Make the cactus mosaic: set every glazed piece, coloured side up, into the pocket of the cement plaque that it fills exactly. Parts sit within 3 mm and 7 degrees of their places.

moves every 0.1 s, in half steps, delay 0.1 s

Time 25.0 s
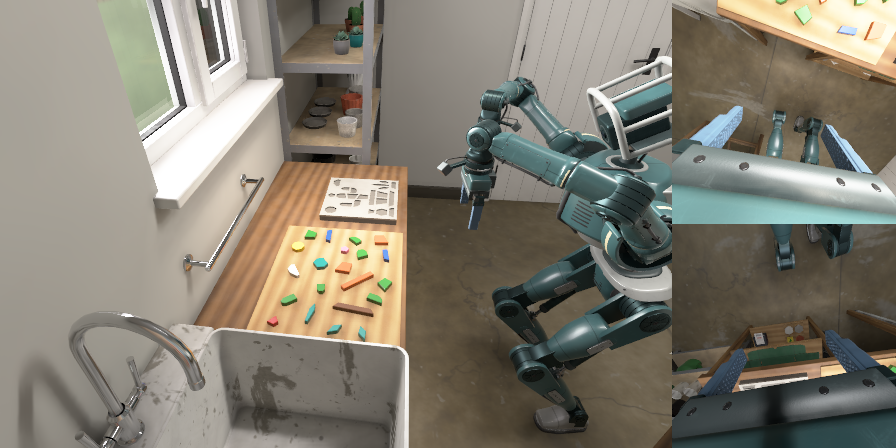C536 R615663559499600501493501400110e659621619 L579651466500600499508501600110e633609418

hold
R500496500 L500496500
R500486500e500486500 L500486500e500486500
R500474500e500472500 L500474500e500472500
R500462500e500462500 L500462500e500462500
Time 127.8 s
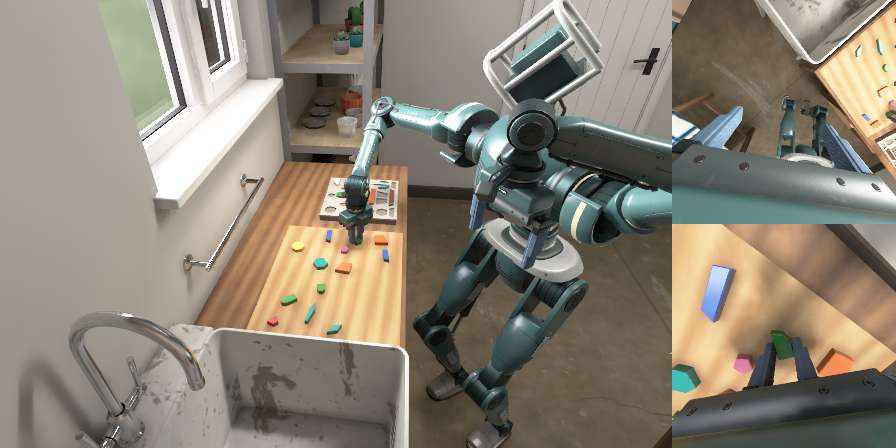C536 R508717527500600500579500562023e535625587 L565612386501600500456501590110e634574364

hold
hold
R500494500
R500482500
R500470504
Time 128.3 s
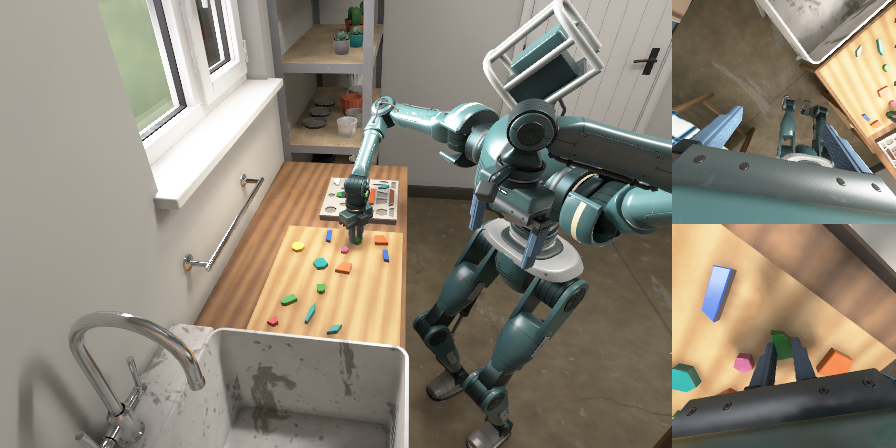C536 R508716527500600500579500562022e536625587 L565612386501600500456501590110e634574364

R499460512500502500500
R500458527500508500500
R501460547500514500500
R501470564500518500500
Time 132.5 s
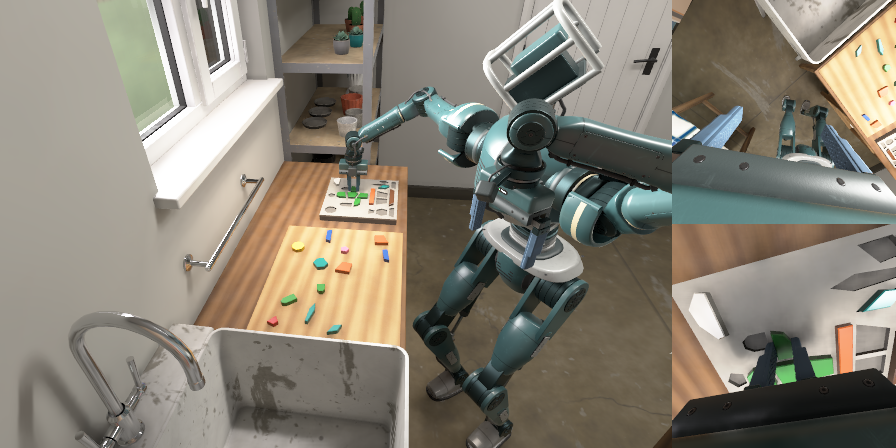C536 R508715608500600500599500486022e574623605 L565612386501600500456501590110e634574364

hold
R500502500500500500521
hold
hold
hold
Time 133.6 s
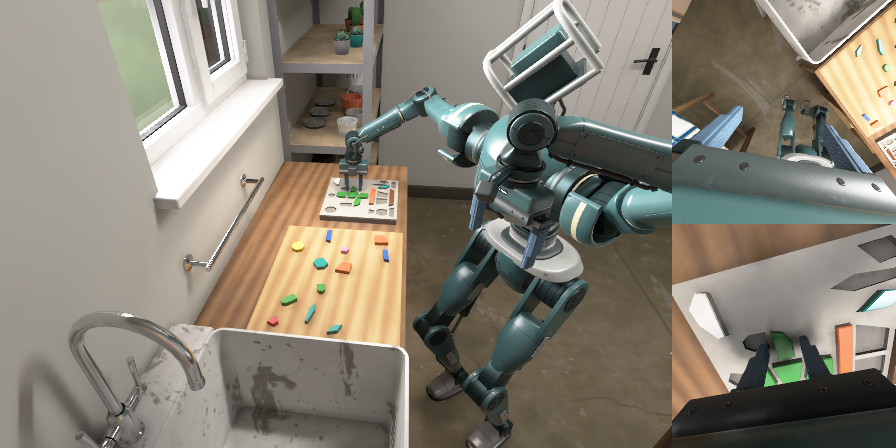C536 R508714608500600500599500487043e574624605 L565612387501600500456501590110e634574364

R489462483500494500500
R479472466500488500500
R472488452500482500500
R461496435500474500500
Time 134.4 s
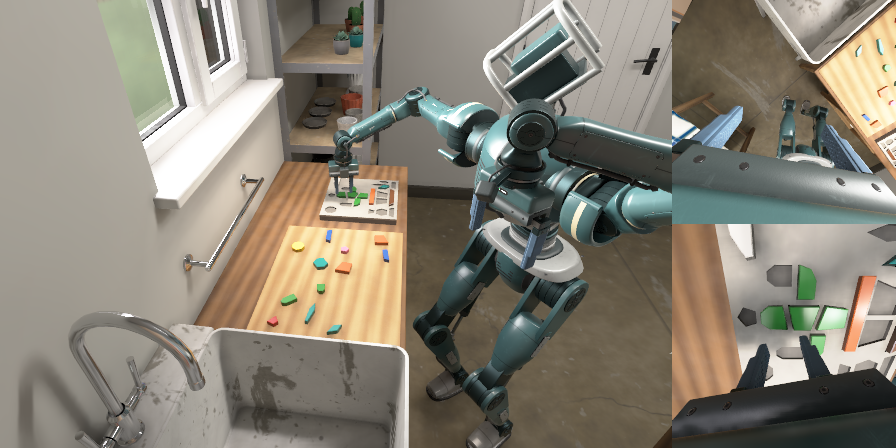C536 R496707588500600501599500513043e565623603 L565612386501600500456501590110e634574364

R448502412500466500500
R448502412500466500500
R449500411500468500500
R449500411498468501500
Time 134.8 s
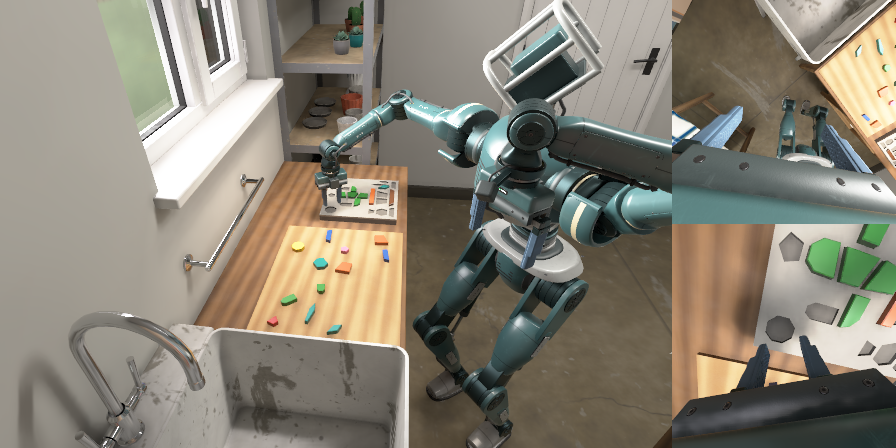C536 R485707569501600500593499538043e549623596 L565612386501600500456501590110e634574364

R448500412498466501500
R448500412500466500500e432496444
R448500412500466500500e432496435
R448500412500466500500e437496431
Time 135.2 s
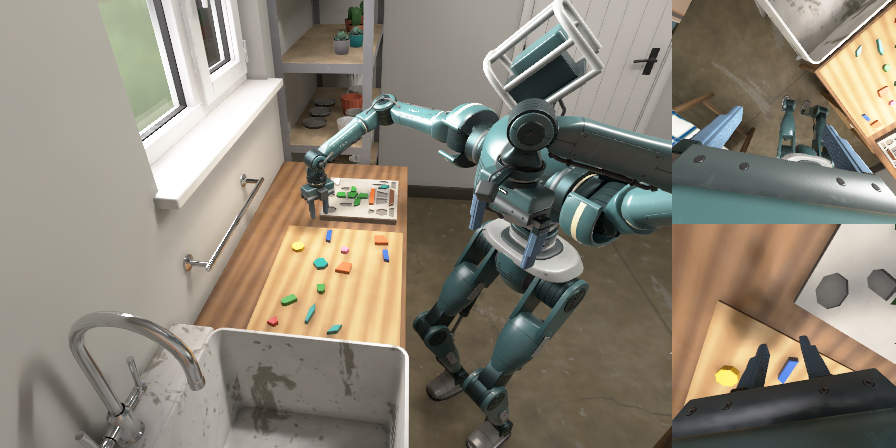C536 R474707550501600500580499560043e534623585 L565612387501600500456501590110e634574364

R450502413500466500500e445502429
R454500420499470503500
R459500431498474501500
R467504447500478500500
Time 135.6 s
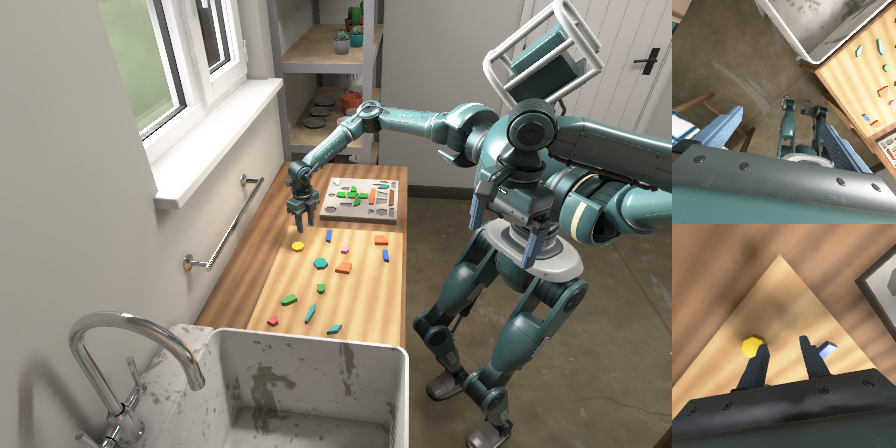C536 R463707531500600500563500578043e521623570 L565612386501600500456501590110e634574364

R475510459500484500500
R485512474500490500500
R491512487
R497510495499498503500
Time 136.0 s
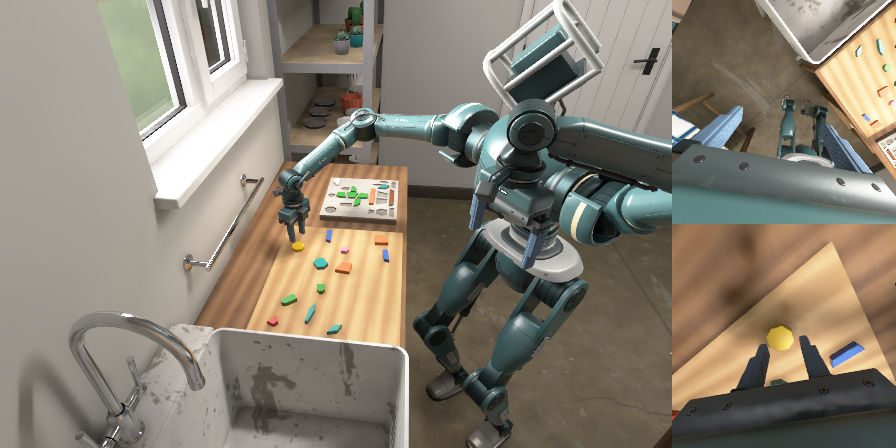C536 R458708521501600500552499585043e516626560 L565612386501600500456501590110e634574364

hold
R500500500500500500500
hold
hold
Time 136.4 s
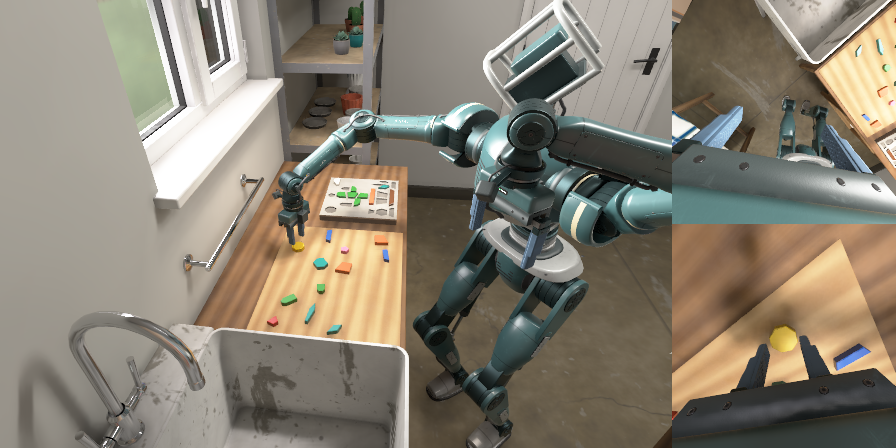C536 R457710521500600500551500586043e516626559 L565612387501600500456501590110e634574364

hold
R500508500500500500512
R501514497500498500500
R501520497
R502524499500498500500
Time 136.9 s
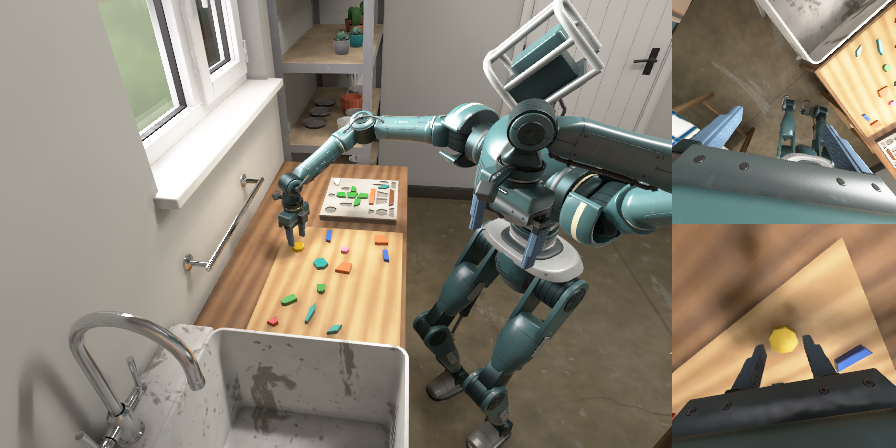C536 R457711520500600500551500586055e515627558 L565612386501600500456501590110e634574364

R502524499
R501520497
R500514500
R500508500
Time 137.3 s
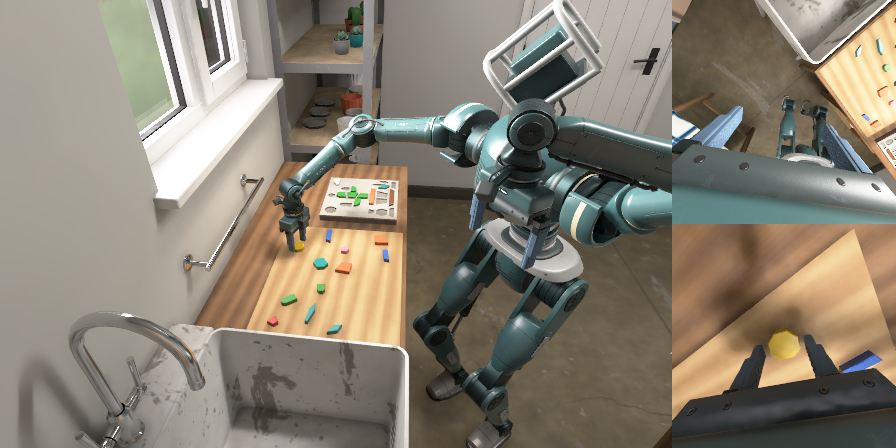C536 R458716520500600500550500587055e515629557 L565612386501600500456501590110e634574364

hold
R500502500
hold
R500500500
R500500500500500500460
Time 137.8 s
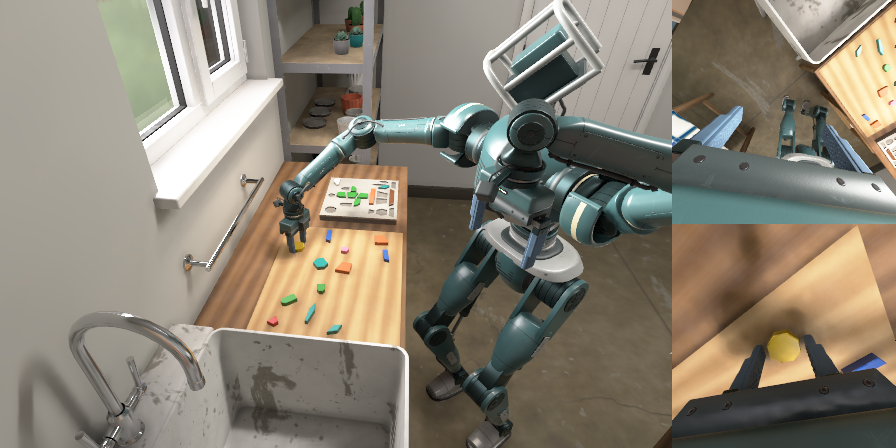C536 R458717520500600500550500587055e515630557 L565612386501600500456501590110e634574364

R500500500500500500460
R500500500500500500460
R500500500500500500460
R500500500500500500490
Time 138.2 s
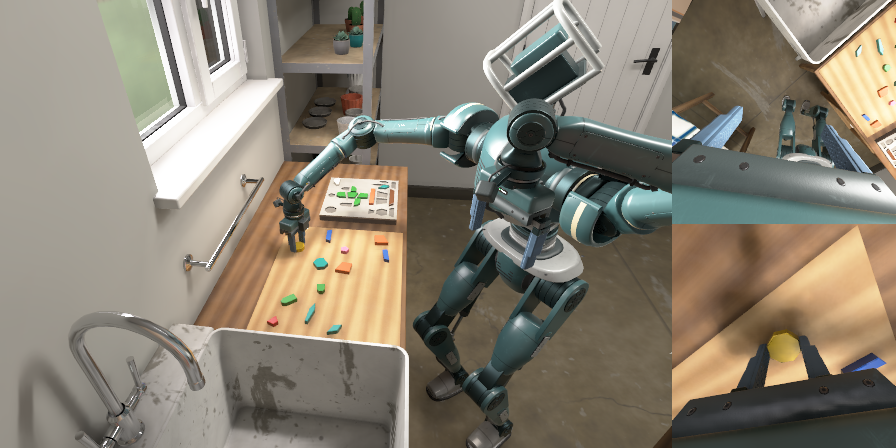C536 R458717520500600500550500587042e515630557 L565612386501600500456501590110e634574364

R500500500500500500490
R500498500500500500490
R500488500
R501476502
R504464507500498500500
R509458518500496500500
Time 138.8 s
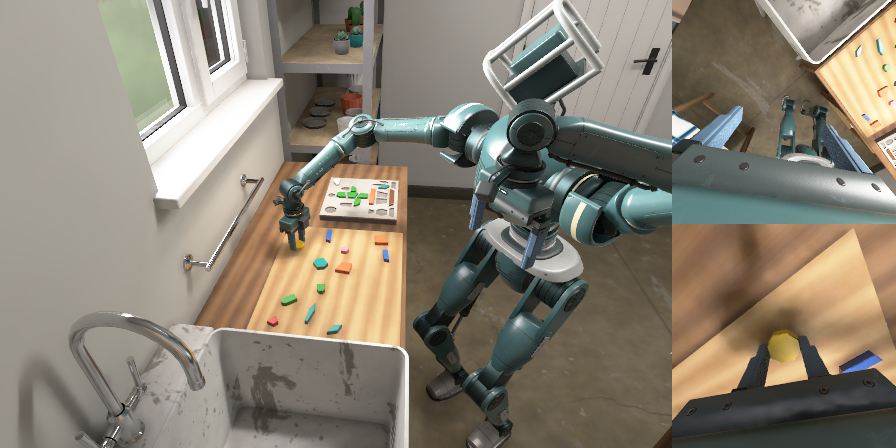C536 R458715520500600500550500587041e515629558 L565612386501600500456501590110e634574364

R517458534500492500500
R525466550500490500500
R534480568500488500500
R540492581499484498500
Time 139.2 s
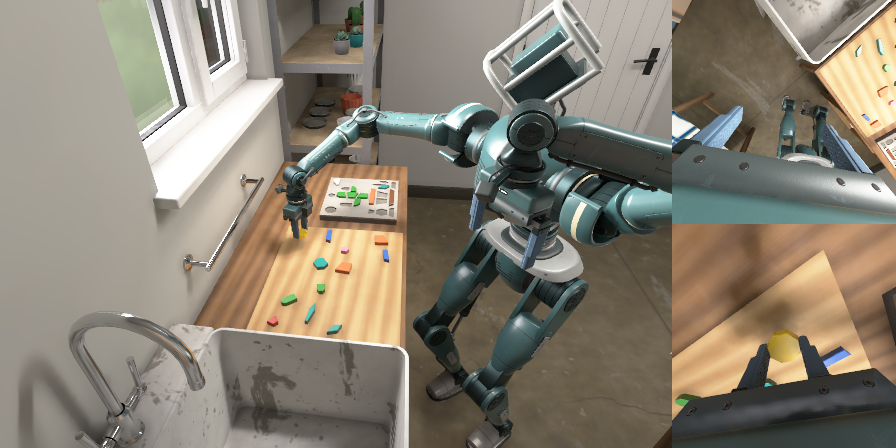C536 R461706527500600500545500589041e519624567 L565612386501600500456501590110e634574364

R545498587499482498500
R547500591500482500500
R548500592500482500500
R546500593502482499500
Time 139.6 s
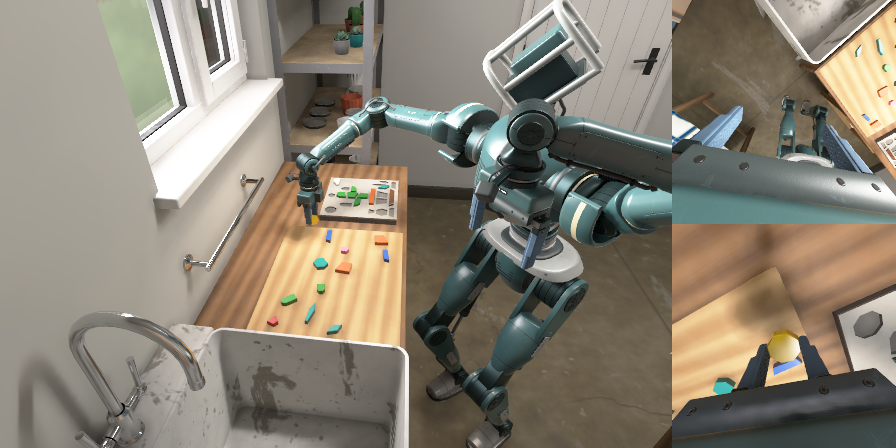C536 R470705546500600500534500594041e531623582 L565612387501600500456501590110e634574364

R543500588502482499500
R540500581500484500500
R534500564499488498500
R528502551499490498500
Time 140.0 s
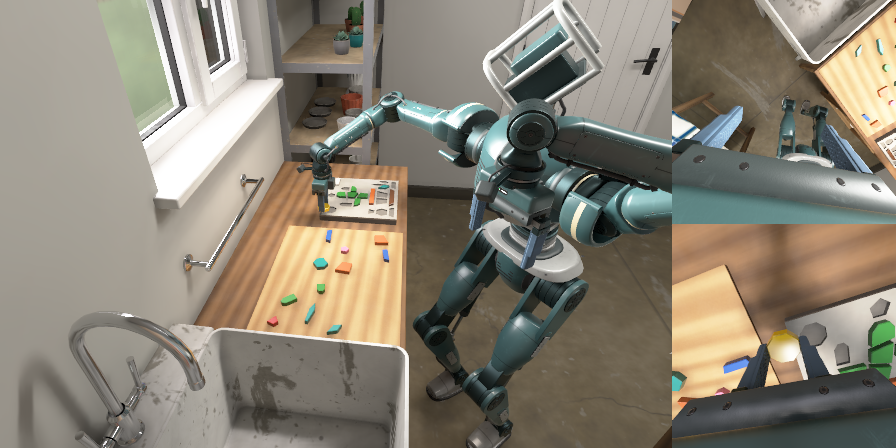C536 R480705565500600500521500598041e544623593 L565612387501600500456501590110e634574364

R518506536500492500500
R512508523
R505508511502498499500
R503510505
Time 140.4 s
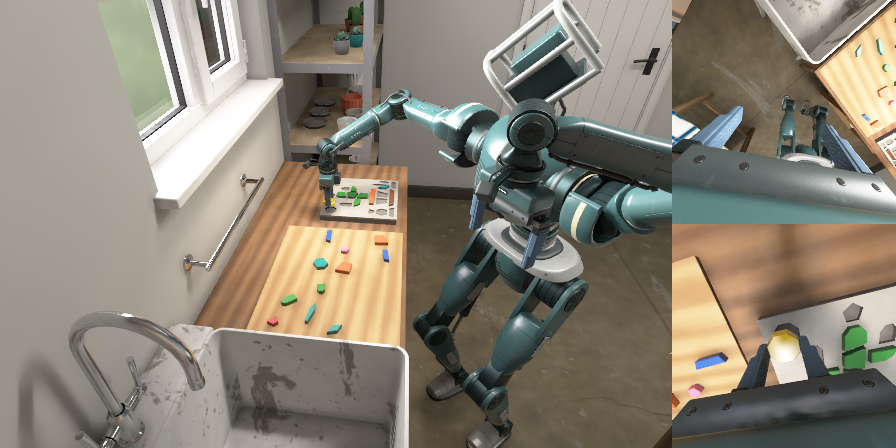C536 R484706573500600500515500599041e550622597 L565612387501600500456501590110e634574364

R501508502
R500506500
hold
hold
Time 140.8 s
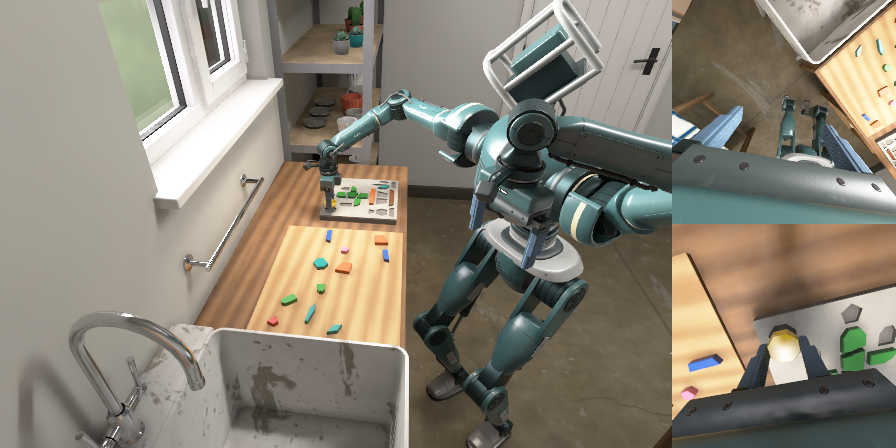C536 R485708574500600500515500599041e549623597 L565612386501600500456501590110e634574364

hold
hold
R500500500
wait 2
R500506500
R500512500
R500516500
R500516500
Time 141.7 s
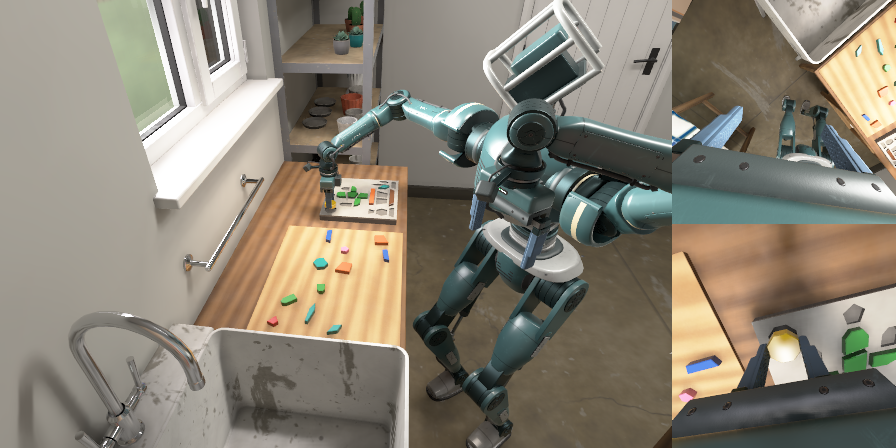C536 R485709574501600500515500599041e549623596 L565612386501600500456501590110e634574364

R502514499
R501512497
R500510500
R500508500
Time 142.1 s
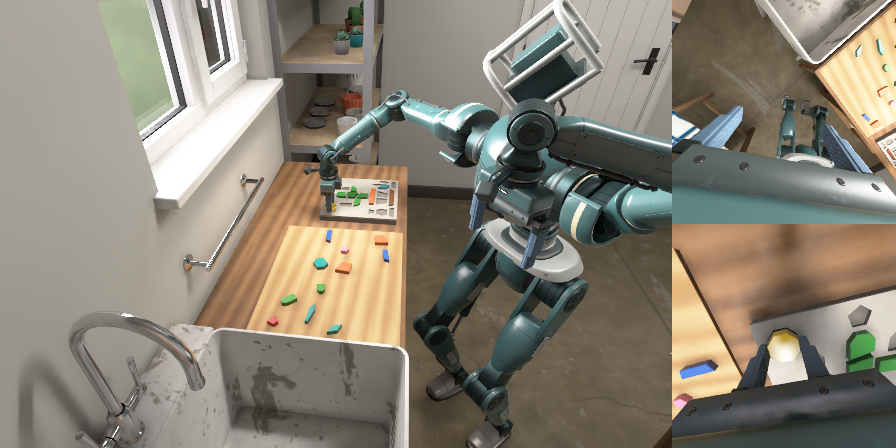C536 R485713574500600500515500599041e548623596 L565612387501600500456501590110e634574364

R500508500
R500506500
R500504500
R500502500
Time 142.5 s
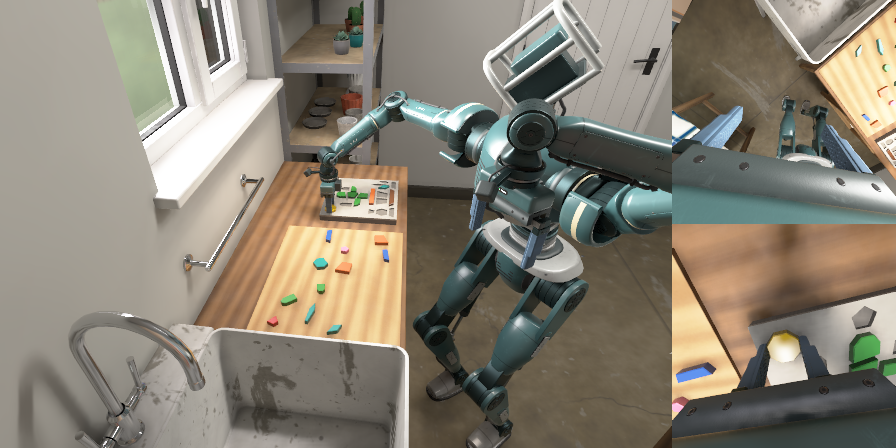C536 R485715574501600500515500599041e547623595 L565612386501600500456501590110e634574364

hold
hold
R500502500500500500510
R500502500500500500507
hold
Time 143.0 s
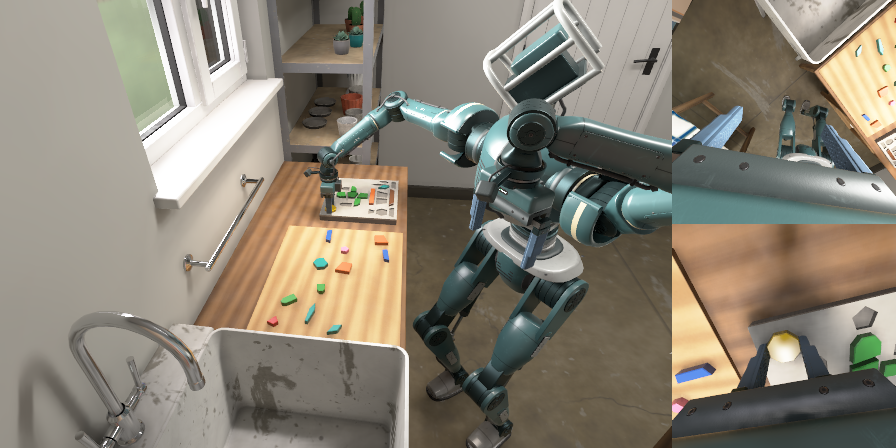C536 R485715574500600500515500599046e547623595 L565612386501600500456501590110e634574364

hold
R500492500
R500482500
R500470496
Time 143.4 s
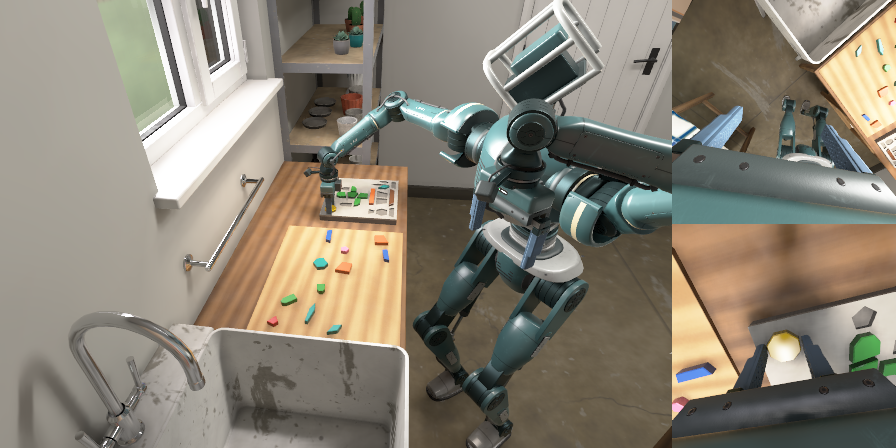C536 R485714574500600500515500599048e547623595 L565612386501600500456501590110e634574364

R503462487
R505464471500502500500
R511478450500504500500
R515492430500506500500
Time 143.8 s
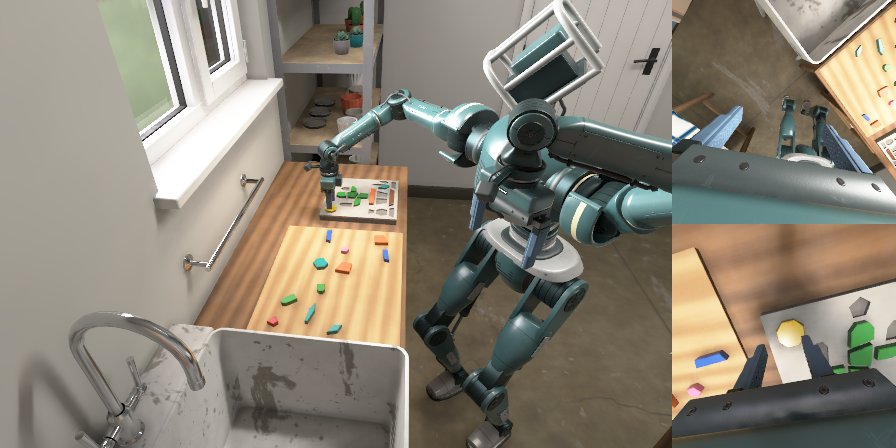C536 R486707569500600500516500599048e549623597 L565612387501600500456501590110e634574364

R517500413500508500500
R521500403500510500500
R523500397500510500500
R525500392500510500500e455496469 Le498500501
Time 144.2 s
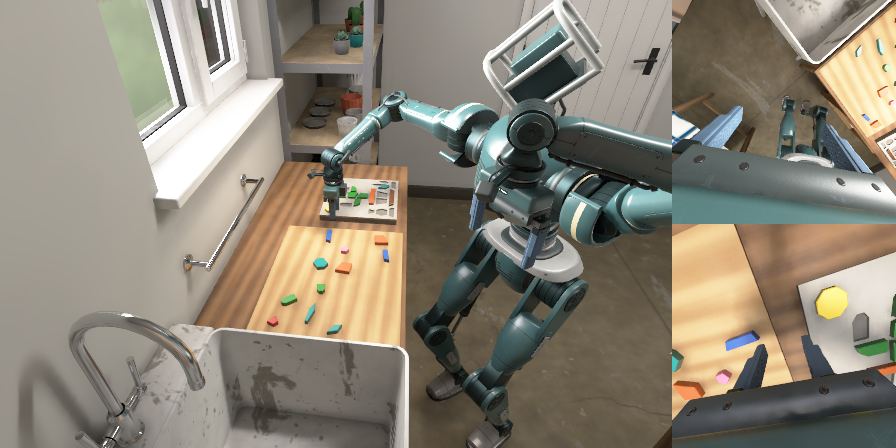C536 R490706550500600500522500598048e546623594 L565612387501600500456501590110e634574364

R523500393499512498500
R519498399498510501500
R523502406500508500500
R517504422500508500500
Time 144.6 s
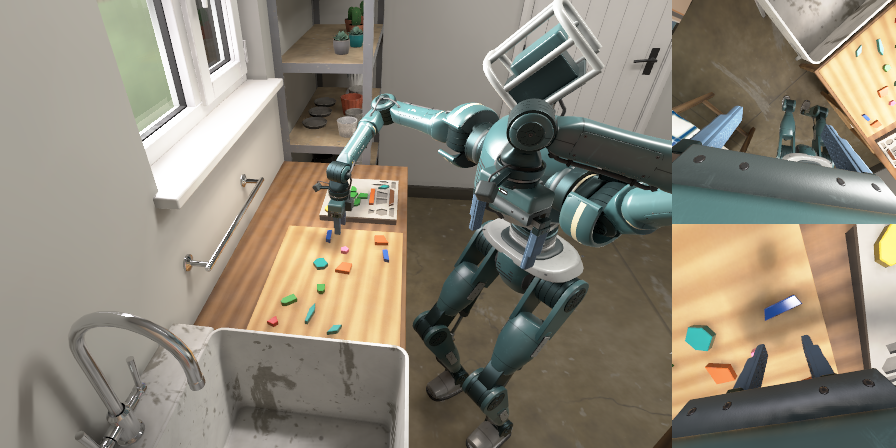C536 R495706527500600500529500596048e535623586 L565612386501600500456501590110e634574364

R514512442499506498500
R509514460497504499500
R504514476
R501510488500502500500
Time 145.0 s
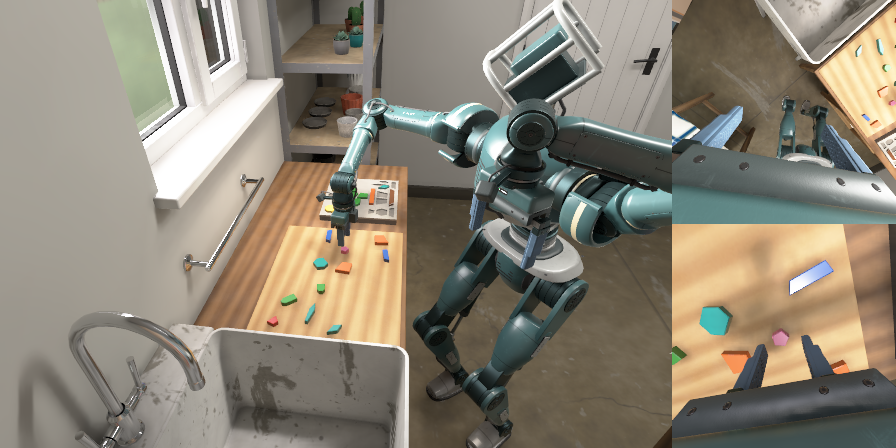C536 R498708516500600500533500594048e528624579 L565612386501600500456501590110e634574364

R500506496
R500504500
R500502500
hold
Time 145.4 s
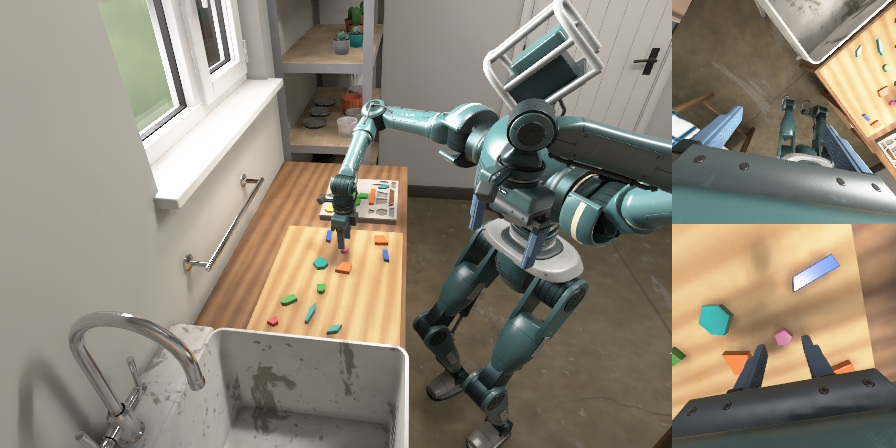C536 R498710515500600500534500594048e526624577 L565612386501600500456501590110e634574364

hold
R500506500500498500491
R501514502500496500500
R501520502500496500500
R501524502500496500500e494502492
